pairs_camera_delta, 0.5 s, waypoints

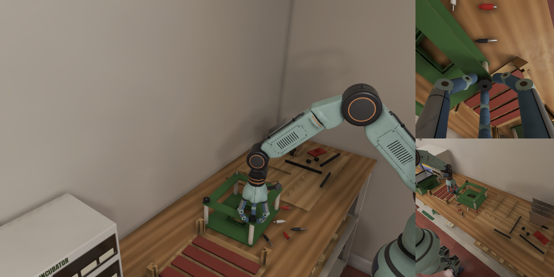R 165 286 1216, -2 90 44, -19 42 -88, 33, tips 0 -24 147, 22 12 146, -21 12 147. Base. Camera 1739, 2 -90 -44

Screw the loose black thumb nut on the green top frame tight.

position x=+0 y=+0 z=+0 rotation rx=+1.1 ry=-55.4 rz=-26.9 grip=-1 thumb thumb_x=+0 thumb_y=+0 thumb_z=+0 index index_x=+0 index_y=+0 index_z=+0 middle middle_x=+0 middle_y=+0 middle_z=+0 | base forward=+0 left=+0 turn_left=+0.0
